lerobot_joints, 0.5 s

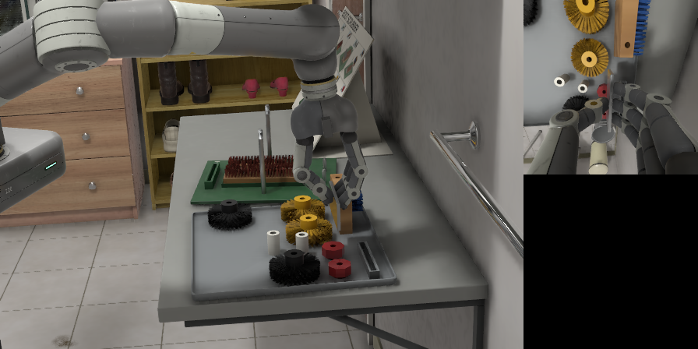R joints 25 65 75 85 -92 87 5, 687 186 125, 10 4 -99, 91 41 11, 0, tips 0 -13 175, 30 10 178, 0 10 178, -30 10 178. Torso joints 720. Camera 1124 -1166 690, -37 86 -35, 93 37 -5
{"j1.pos": 25.2, "j2.pos": 65.2, "j3.pos": 75.0, "j4.pos": 84.6, "j5.pos": -92.4, "j6.pos": 87.3, "j7.pos": 4.6, "grip.pos": 0, "thumb_x.pos": 0.0, "thumb_y.pos": -13.3, "thumb_z.pos": 175.5, "index_x.pos": 30.3, "index_y.pos": 9.6, "index_z.pos": 177.9, "middle_x.pos": 0.0, "middle_y.pos": 9.7, "middle_z.pos": 178.0, "ring_x.pos": -30.3, "ring_y.pos": 9.9, "ring_z.pos": 177.8, "t1.pos": 720.4}

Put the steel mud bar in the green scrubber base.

{"j1.pos": 29.2, "j2.pos": 59.9, "j3.pos": 82.2, "j4.pos": 103.5, "j5.pos": -91.4, "j6.pos": 86.0, "j7.pos": 22.1, "grip.pos": 0, "thumb_x.pos": 0.0, "thumb_y.pos": 12.9, "thumb_z.pos": 161.0, "index_x.pos": 30.3, "index_y.pos": -4.6, "index_z.pos": 171.4, "middle_x.pos": 0.0, "middle_y.pos": -4.7, "middle_z.pos": 171.6, "ring_x.pos": -30.3, "ring_y.pos": -4.2, "ring_z.pos": 171.3, "t1.pos": 720.8}
